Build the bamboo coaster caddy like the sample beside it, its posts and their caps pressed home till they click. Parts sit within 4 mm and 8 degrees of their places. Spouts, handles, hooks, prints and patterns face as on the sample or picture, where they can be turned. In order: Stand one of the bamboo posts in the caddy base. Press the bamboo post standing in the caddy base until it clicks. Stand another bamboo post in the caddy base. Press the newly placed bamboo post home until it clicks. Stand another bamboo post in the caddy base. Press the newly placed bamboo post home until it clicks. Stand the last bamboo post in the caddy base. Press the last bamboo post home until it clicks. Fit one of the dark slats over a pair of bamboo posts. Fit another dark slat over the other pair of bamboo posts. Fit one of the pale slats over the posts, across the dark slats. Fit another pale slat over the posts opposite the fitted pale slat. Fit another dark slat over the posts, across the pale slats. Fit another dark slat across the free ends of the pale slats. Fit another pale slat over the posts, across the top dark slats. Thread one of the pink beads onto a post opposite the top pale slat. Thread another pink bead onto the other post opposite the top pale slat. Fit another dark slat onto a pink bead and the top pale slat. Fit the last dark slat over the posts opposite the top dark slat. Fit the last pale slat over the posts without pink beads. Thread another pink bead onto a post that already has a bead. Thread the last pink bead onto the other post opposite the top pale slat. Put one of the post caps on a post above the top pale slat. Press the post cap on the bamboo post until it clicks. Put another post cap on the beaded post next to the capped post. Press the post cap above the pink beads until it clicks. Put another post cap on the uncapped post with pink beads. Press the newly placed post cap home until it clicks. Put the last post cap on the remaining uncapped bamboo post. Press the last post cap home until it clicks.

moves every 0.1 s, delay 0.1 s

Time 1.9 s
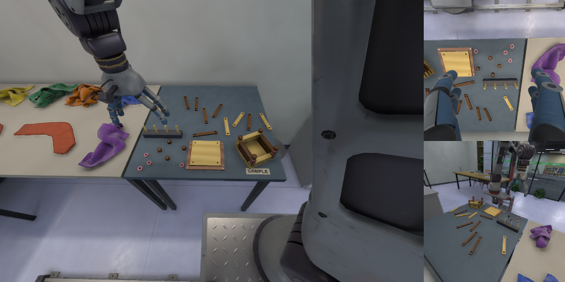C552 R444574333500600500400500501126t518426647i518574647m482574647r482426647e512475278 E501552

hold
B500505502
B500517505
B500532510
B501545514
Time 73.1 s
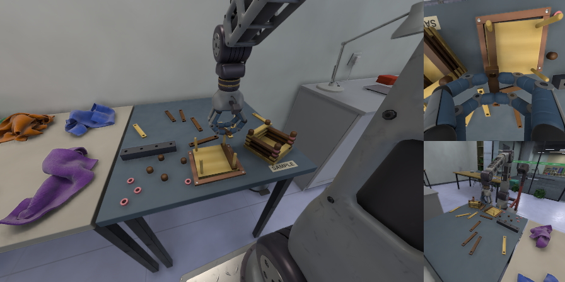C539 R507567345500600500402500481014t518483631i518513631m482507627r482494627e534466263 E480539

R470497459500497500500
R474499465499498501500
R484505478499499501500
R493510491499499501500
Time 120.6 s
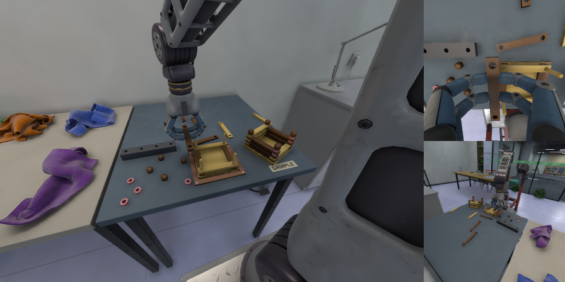C539 R478567336499600501597500526014t518484629i518514629m482514630r482484630e531467265 E480539

R504509492499501500500
R501508499
hold
hold
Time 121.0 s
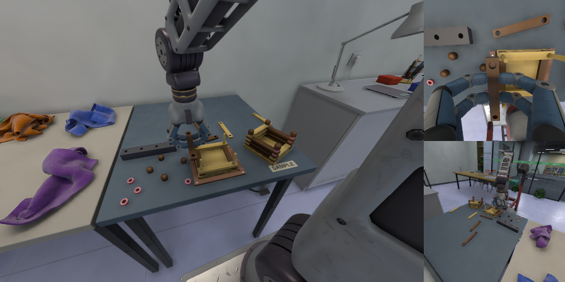C539 R480569333499600500597501524014t518484629i518514629m482514630r482484630e532467264 E480539

hold
hold
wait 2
R510504503500501499500
R518507505500502499500
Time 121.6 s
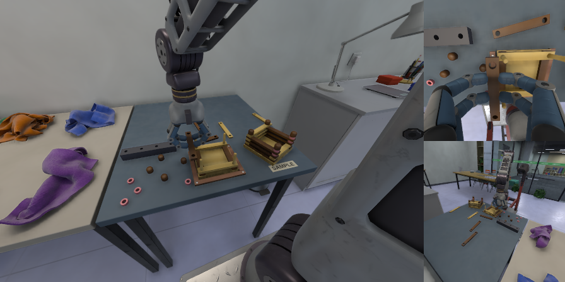C539 R481569333499600500597501524014t518484629i518514629m482514630r482484630e532467264 E480539

R514508504
R505508501
R501509500
R500508500
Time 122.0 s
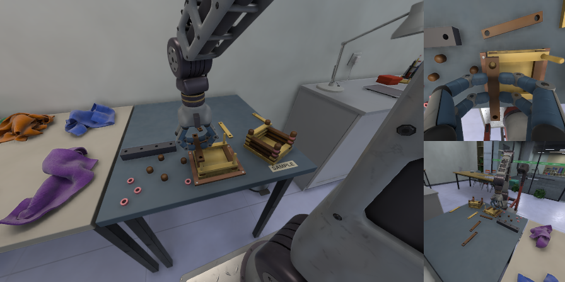C539 R485573334500600500597500523014t518484629i518514629m482514630r482484630e532467265 E480539

R500505500
R500502500
hold
hold
R500509500t500504498i500494497m500493496r500508496
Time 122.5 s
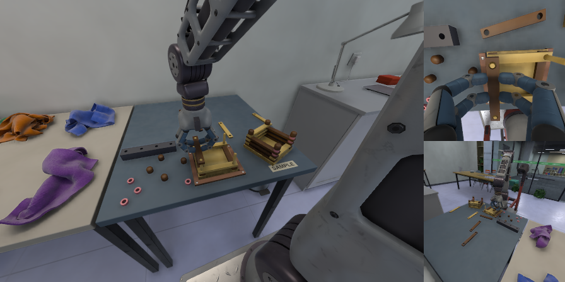C539 R485575334500600500597500523014t518484629i518514629m482514630r482484630e531467266 E480539

R500518500t500501499i500498499m500497499r500503499
R500519500t500499500i500501500m500500501r500500501
R500515500m500501500r500499500
R500510500t500499500i500501500
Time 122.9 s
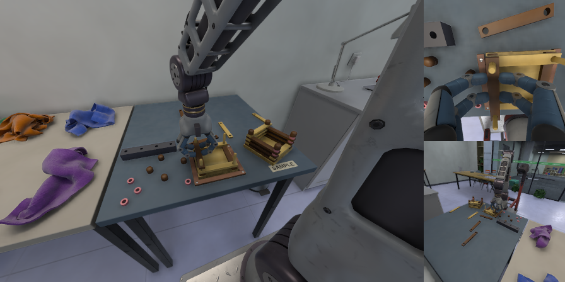C539 R485581334500600500597500523016t518483630i518515630m482515631r482483631e529467268 E480539

R500506500t500499500m500501499r500499499
Rt500497500i500503500m500503500r500497500
Rt500495500i500506500m500507500r500495500
Rt500496500m500506500
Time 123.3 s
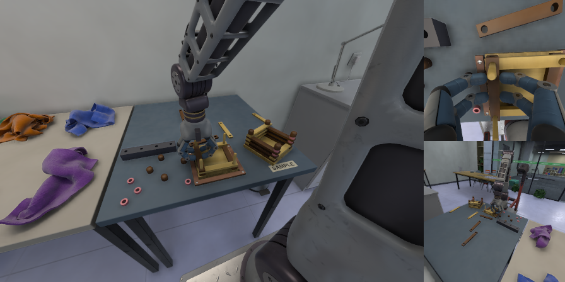C539 R485584334500600500597500523019t518481630i518516630m482517630r482482630e528467270 E480539

Rt500499501m500504500
Rm500501500r500499500
R500499500t500497501i500504501m500503500r500497500
R500496500t500494500i500507500m500506500r500494500
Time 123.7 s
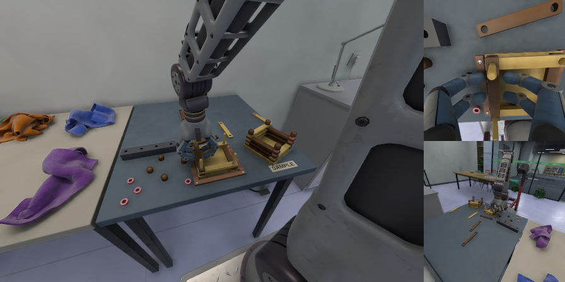C539 R485584334500600500597500523028t518478631i518522630m482522631r482478630e528467270 E480539

R500488500t500494500i500506501
R500480501
R499471506500499500500i500502500
R498467515500498500500
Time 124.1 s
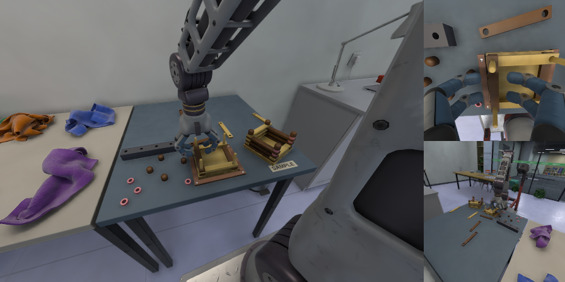C539 R485577335500600500597500523040t518472631i518528631m482528631r482472631e530467267 E480539

R496478531500496500500
R494495545500496500500
R494507552500496500500
R494511553500495500500
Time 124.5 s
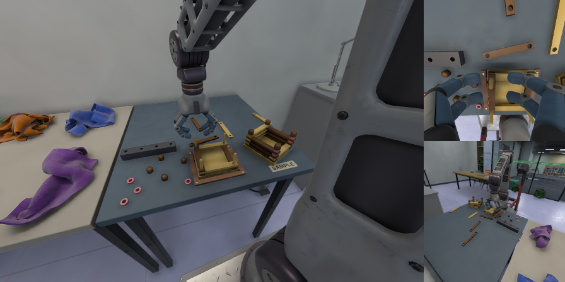C539 R483570350500600500596500528041t518471631i518528630m482528631r482472631e527468273 E480539

R493513554500495500500
R493513554501496500500
R493513553501496500500
R494513552501495500500
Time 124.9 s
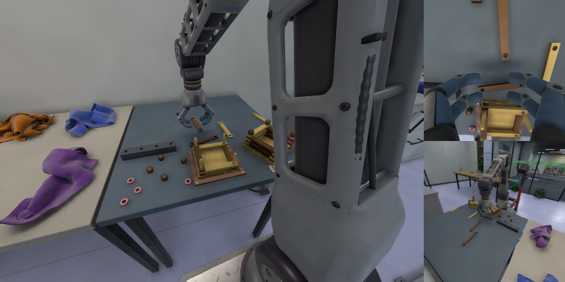C539 R480575373500600499594500534041t518471631i518529630m482528631r482472631e519474293 E480539

R494513550500496500500
R495513544501496500500
R496515528501497500500
R498514511
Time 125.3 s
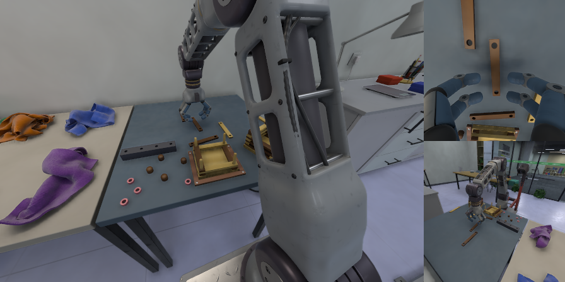C539 R478581393500600499591500541041t518471631i518529630m482528631r482472631e513484311 E480539

R500509503
R500503500
hold
hold
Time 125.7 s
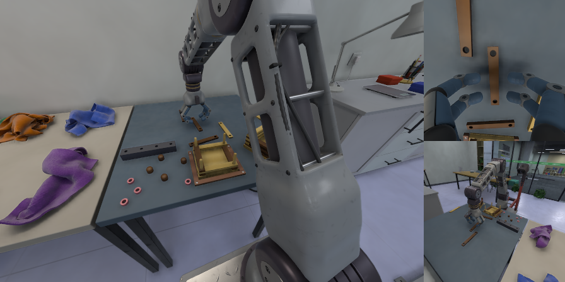C539 R478584395500600500591500541041t518471631i518529630m482528631r482472631e512486315 E480539

hold
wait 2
R500508500t500505500i500497500m500496500r500503500
R500516500500499501500t500506500i500495500m500495500r500505500
R500517500m500495500
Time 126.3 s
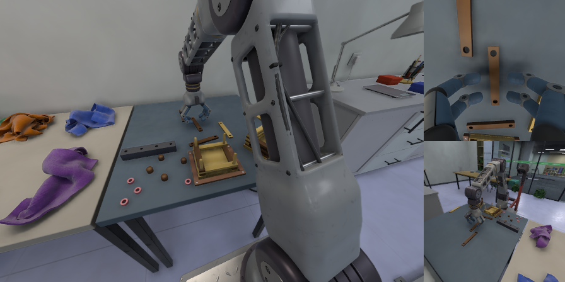C539 R478586395500600500591500541040t518472631i518528630m482528631r482472631e512486315 E480539

R500512500500500500500t500503500i500495500m500495500r500505500
R500508500i500495500m500495500r500505500
R500504500t500501500i500495500m500495500r500505500
Rt500502500i500495500m500495500r500505500
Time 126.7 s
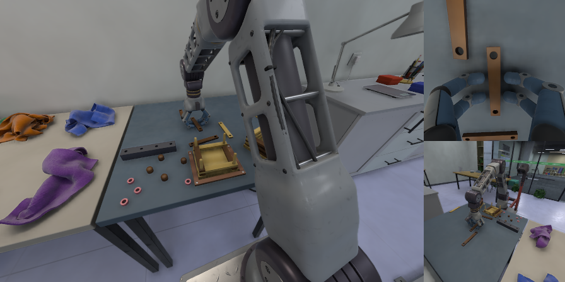C539 R478591395500600500591500541027t518478630i518521630m482521630r482479630e512488317 E480539

Rt500503500i500495500m500495500r500505500
R500501500t500503500i500495500m500495500r500505500
Rt500504500i500496500m500495500r500505500
Rt500504500i500496500m500501500r500499500
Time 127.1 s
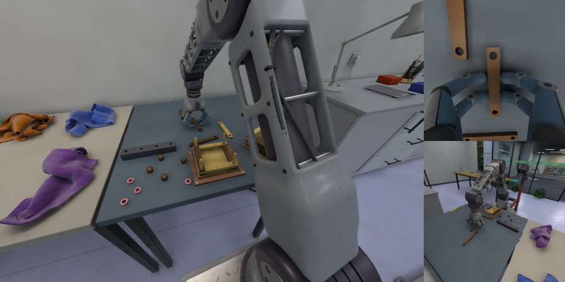C539 R478591395500600500591500541019t518481630i518516630m482516630r482483630e512488317 E480539

Rt500504500i500500501r500499500
Rt500500499i500497499m500497499r500503499
Rt500502498i500493497m500491497r500508497
R500500500t500505496i500489494m500487494r500512494
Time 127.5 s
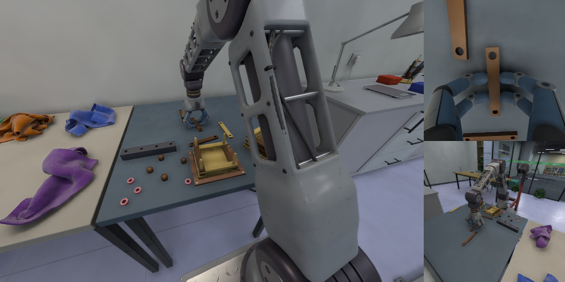C539 R478591395500600500591500541016t518483631i518515631m482517630r482483631e512488317 E480539

R501493499t500506497i500490495m500489495r500511495
R502484497500501500500
R507473486500502500500t500505498i500492496
R513468473500503500500
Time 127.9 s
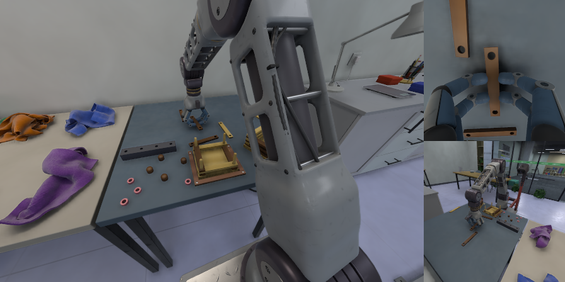C539 R478588394500600500591500541014t518483630i518513630m482514630r482484630e512486315 E480539

R519472462500504500500
R522481455500504500500
R524485452500504500500
R524487451499504500500
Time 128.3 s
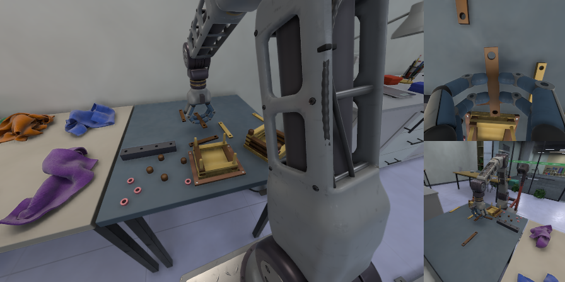C539 R487576376499600501594500535014t518483630i518513630m482514630r482484630e522474294 E480539

R524487451499504500500
R524487451499504500500
R524487451499504499500
R523487453499504499500
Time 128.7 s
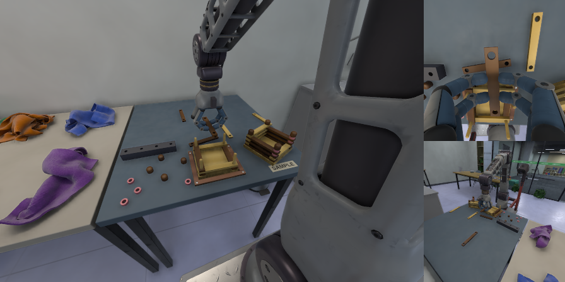C539 R496571358499600500595501530014t518483630i518513630m482514630r482484630e528468278 E480539

R521489457500503500500
R518493463500503500500
R512501476
R505508490499501499500
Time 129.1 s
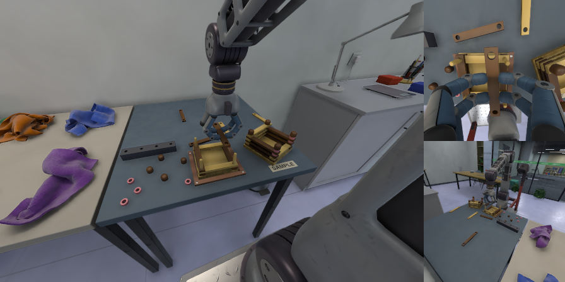C539 R505567339499600501597501525014t518483630i518513630m482514630r482484630e536466257 E480539

R501508498
hold
hold
hold
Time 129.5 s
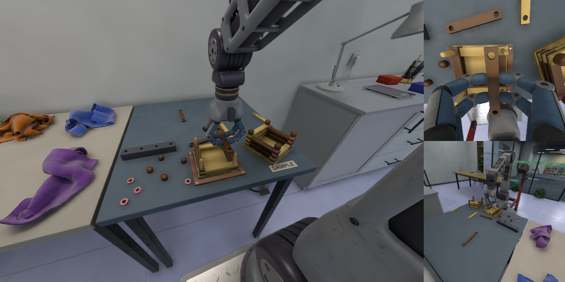C539 R507569336500600500597500524014t518483630i518513630m482514630r482484630e537466256 E480539

hold
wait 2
R510504503500502500500
R519508505500503501500
R515509503
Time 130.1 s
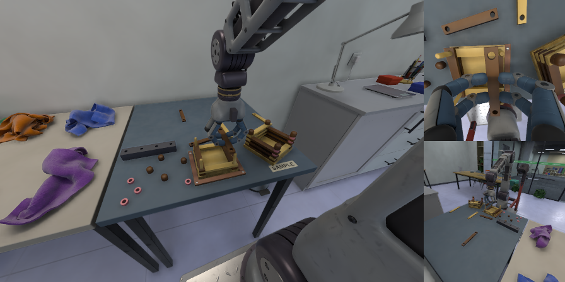C539 R511571337499600500598501522014t518483630i518513630m482514630r482484630e537466257 E480539

R505508501
R500508500
R500508500
R500505500
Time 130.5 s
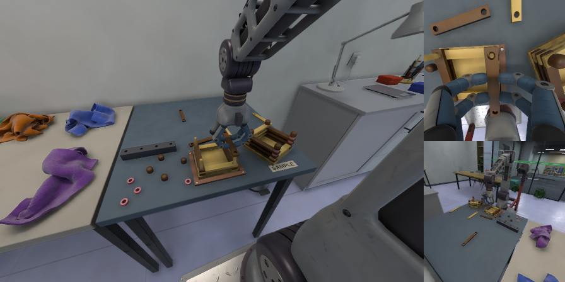C539 R512574338499600500598501522014t518483630i518513630m482514630r482484630e536466258 E480539

R500502500
hold
hold
R500509500t500504498i500494497m500493497r500509496
R500518500t500501499i500498499m500497499r500503499
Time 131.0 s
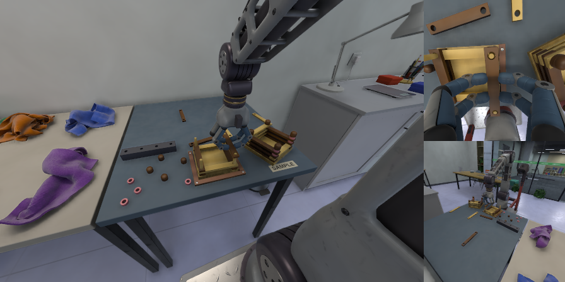C539 R512575338499600500598501522014t518483630i518513630m482514630r482484630e536466259 E480539

R500519500t500499500i500501500m500500501r500500501
R500515500m500501500r500499500
R500510500t500499500i500501500
R500506500t500499500m500501499r500499499
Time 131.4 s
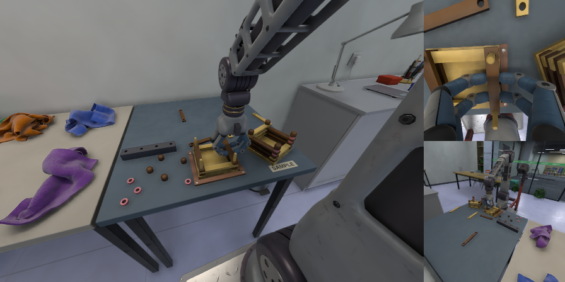C539 R512582338499600500598501522017t518482630i518515630m482516631r482483631e535466263 E480539

Rt500497500i500503500m500503499r500497499
Rt500495500i500507500m500507500r500495500
R500500500t500496500i500506500m500506500
Rt500499500m500504500
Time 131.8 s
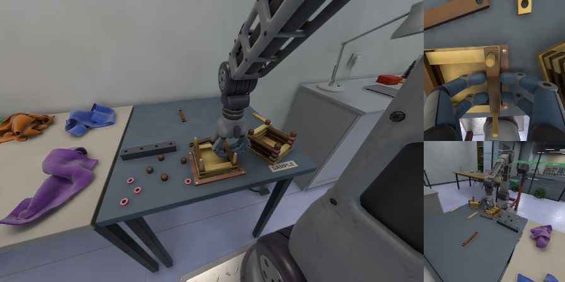C539 R512584338499600500598501522023t518479630i518518630m482519630r482480630e534466264 E480539

Rm500501500r500499500
R500499500t500498500i500504500m500503500r500497500
R500496500t500494501i500507500m500506500r500494500
R500489500r500494500
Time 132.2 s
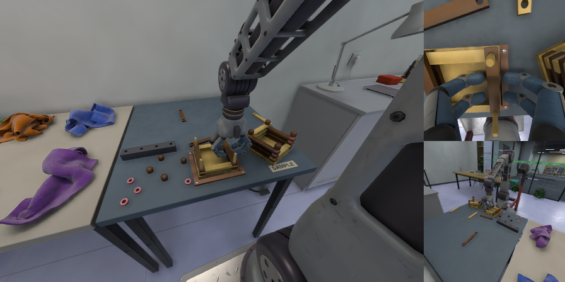C539 R512583338499600500598501522033t518475630i518524630m482524630r482476631e535466263 E480539

R500480500
R501468502
R504459506500499500500
R514466519500497500500
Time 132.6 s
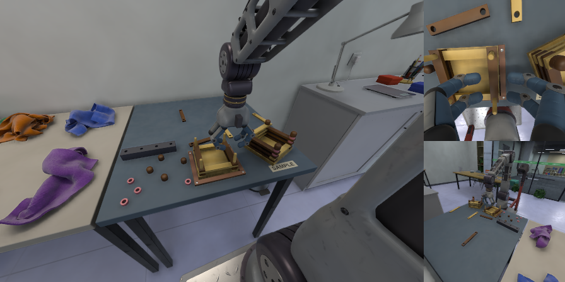C539 R513570339499600500597501522041t518472631i518528630m482528630r482472631e536466257 E480539

R523480532500496499500
R529495540499496499500
R531502543500496500500
R531506544500496500500
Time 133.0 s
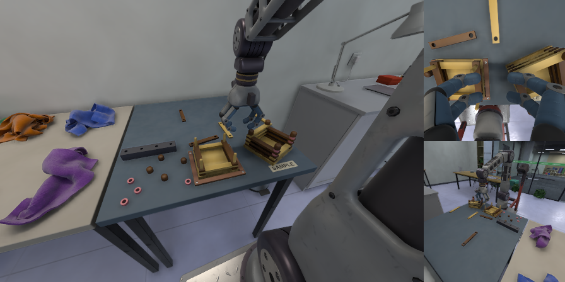C539 R523565352499600499596501528041t518472631i518528630m482528630r482472631e535466264 E480539

R531506544500496500500
R531506544501496499500
R531505543501496499500
R531505543501496500500
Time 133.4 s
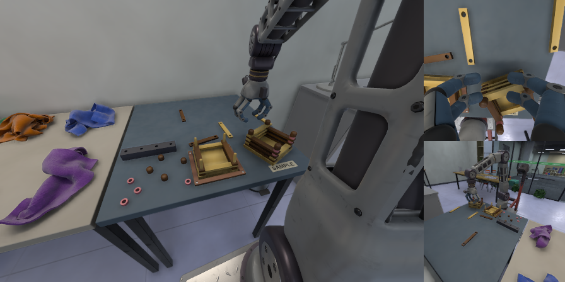C539 R536567371499600500594501533041t518472631i518528630m482528630r482472631e536469282 E480539

R531506544500496500500
R531506543500496499500
R530506543501496499500
R530506543501496500500
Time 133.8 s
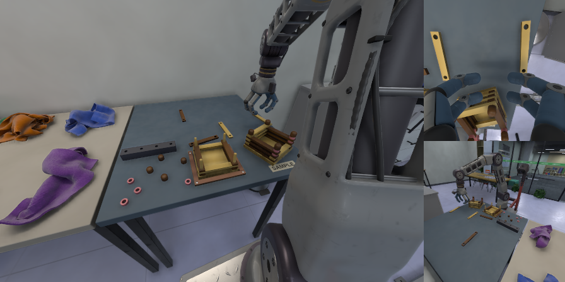C539 R550570390499600499592501539041t518472631i518528630m482528630r482472631e540475300 E480539

R529510541501496500500
R522522530501496500500
R513532519501497499500
R506529509
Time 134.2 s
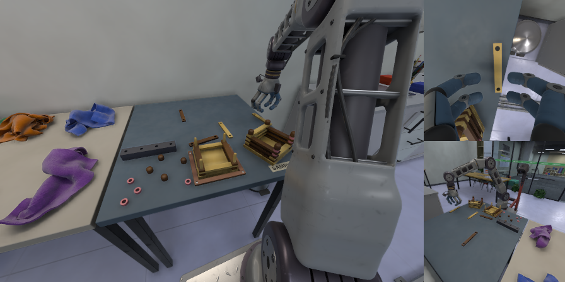C539 R561577406499600500589501545041t518472631i518528630m482528630r482472631e546484316 E480539

R502520502
R500510499500500500500
hold
hold
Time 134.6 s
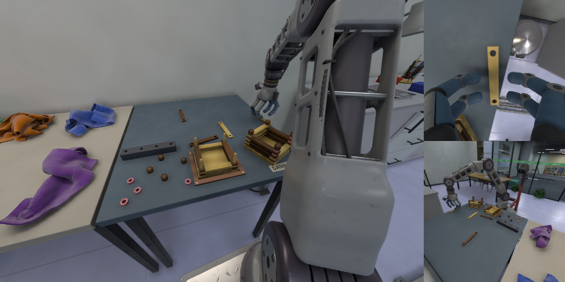C539 R562585407500600500589500545041t518472631i518528630m482528630r482472631e547487320 E480539

hold
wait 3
R500508500t500507500i500497500m500497500r500503500
R499516500t500508500i500495500m500495500r500505500
R499517500
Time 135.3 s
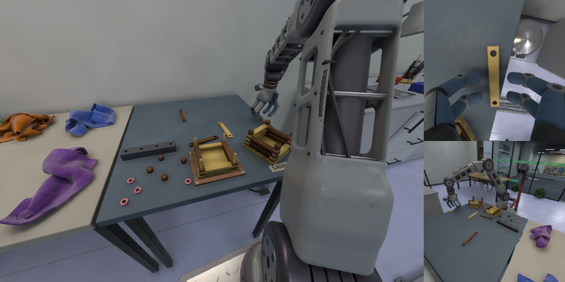C539 R561587407500600500589500545037t518475631i518527630m482527630r482473631e547488321 E480539

R500512500i500495500m500495500r500505500
R500507500i500495500m500495500r500505500
R500504500i500495500m500495500r500505500
Rt500501500i500495500m500495500r500505500
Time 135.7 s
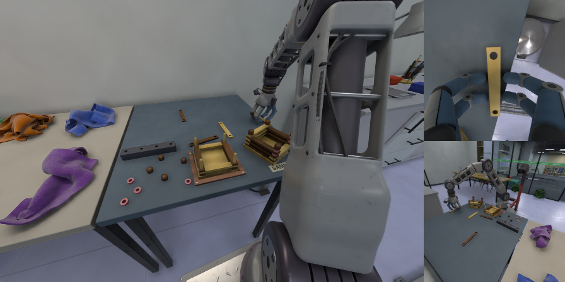C539 R561591407500600500589500545026t518480630i518521630m482521630r482479630e548489322 E480539

Rt500502500i500496500m500495500r500505500
R500501500t500503500i500496500m500496500r500504500
Rt500503500i500496500m500496500r500504500
Rt500503500i500496500m500501500r500500501
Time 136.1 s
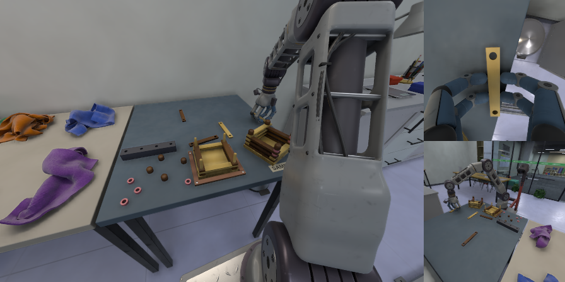C539 R561591407500600500589500545019t518482630i518517630m482516630r482483630e548489322 E480539

Rt500501500i500500501r500499500
Rt500501499i500497498m500496498r500504498
Rt500503497i500493496m500491496r500508496
R500500499t500505497i500490495m500488495r500511495
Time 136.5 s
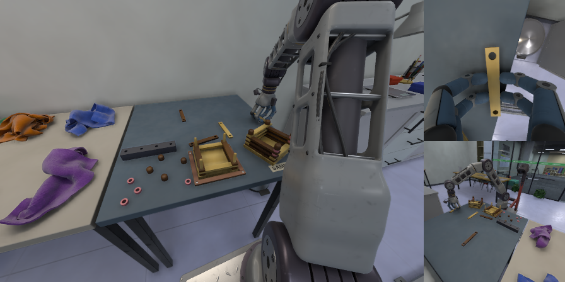C539 R561591407500600500589500545016t518483630i518515630m482516630r482484630e548489322 E480539

R499493499500498500500i500491496m500490496
R497485497500495500500
R487479490500489500500
R477477482500484500500
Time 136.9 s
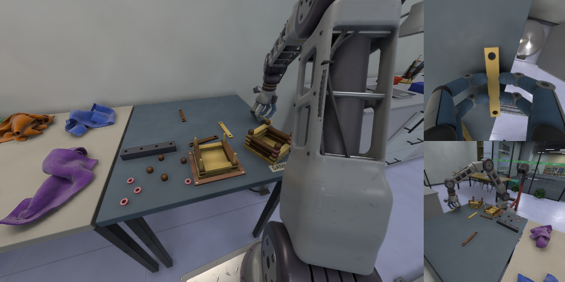C539 R560587406500600500587500550015t518483629i518514629m482515630r482484630e547488321 E480539

R469481476500482500500
R466487473500481500500
R464490472500481500500
R465490472500481500500
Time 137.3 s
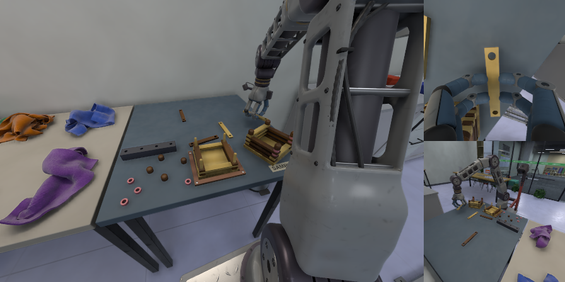C539 R545579394500600501567500574015t518484629i518514629m482515630r482484630e540478307 E480539

R465490472499482501500
R465490472499482501500
R465491472500481500500
R465490472500481500500
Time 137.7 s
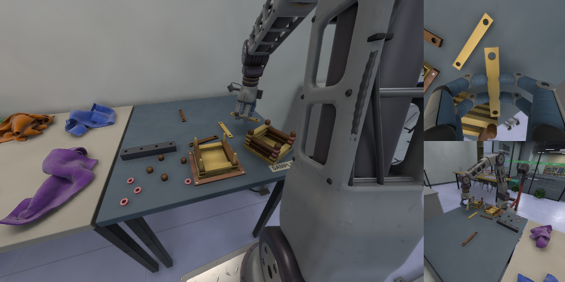C539 R531576383500600500547500588015t518484629i518514629m482515630r482484630e535474298 E480539

R465490472499481501500
R465490472499482501500
R465491472499482500500
R465490472500481500500
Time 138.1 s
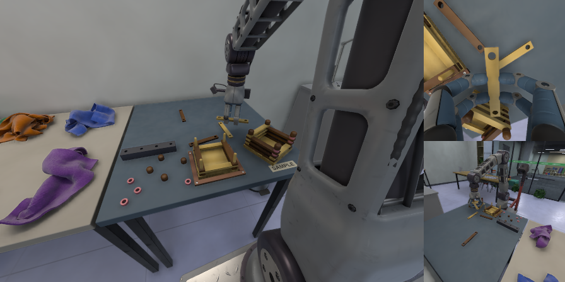C539 R514571369500600500517500599015t518484629i518514629m482515630r482484630e531470284 E480539

R465490472500481501500
R466490473500482501500
R467492475499483500500
R471495477499484500500
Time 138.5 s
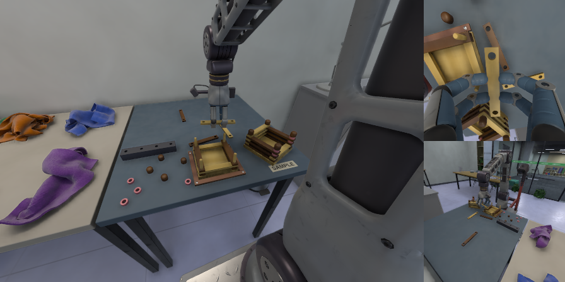C539 R501567358500600500492500600015t518484629i518514629m482515630r482484630e530468277 E480539

R482503485499488501500
R493509494500493501500
R498508499500497500500
R499503500500499500500
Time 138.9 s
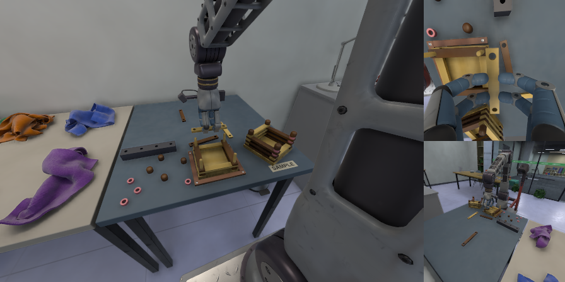C539 R494569353500600500477500597014t518484629i518514629m482514630r482484630e529468274 E480539

hold
hold
hold
hold
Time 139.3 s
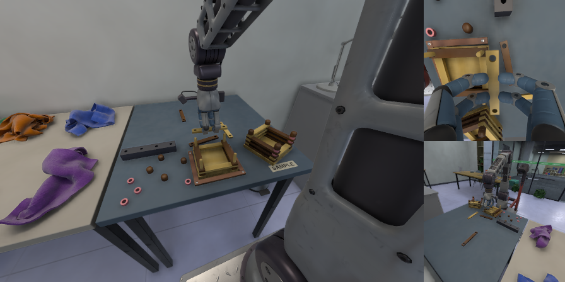C539 R494569353500600500476500597014t518484629i518514629m482514630r482484630e529468274 E480539

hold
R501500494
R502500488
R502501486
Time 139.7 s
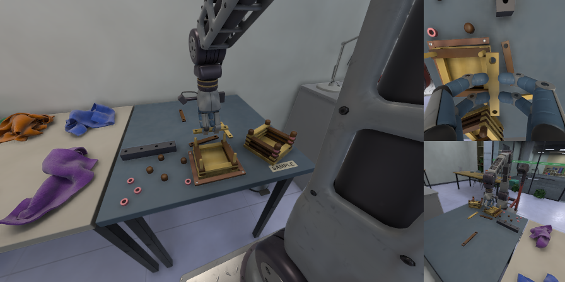C539 R494569351500600500476500597014t518484629i518514629m482514630r482484630e529468273 E480539

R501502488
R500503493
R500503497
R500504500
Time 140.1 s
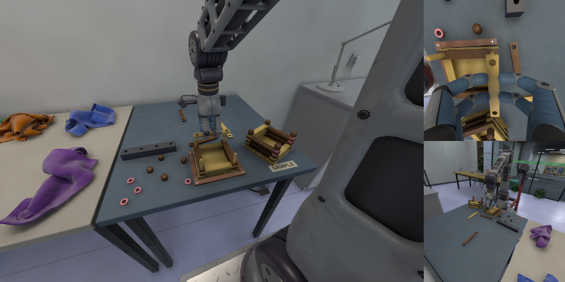C539 R495570347500600500476500597014t518484629i518514629m482514630r482484630e531467270 E480539

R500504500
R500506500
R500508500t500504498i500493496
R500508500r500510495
